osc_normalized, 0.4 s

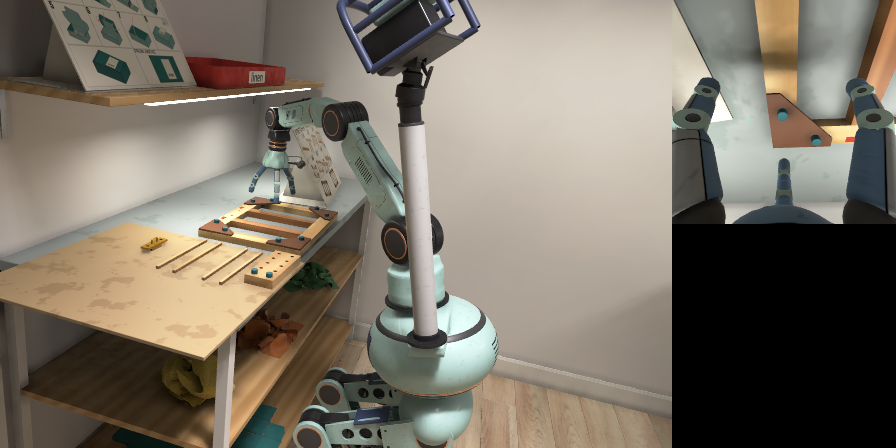R 494 -351 55, 0 0 -100, 52 86 0, 142, tips 0 -83 146, 71 41 147, -71 41 147. Base. Camera -142 1296 534, 23 -92 -31, -95 -27 12

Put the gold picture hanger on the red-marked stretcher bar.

[0.015, 0.070, 0.060, 0.000, 0.000, -0.042, -0.72, 0.000, 0.091, 0.001, -0.067, -0.039, 0.001, 0.075, -0.044, 0.003, 0.000, 0.000, 0.000]
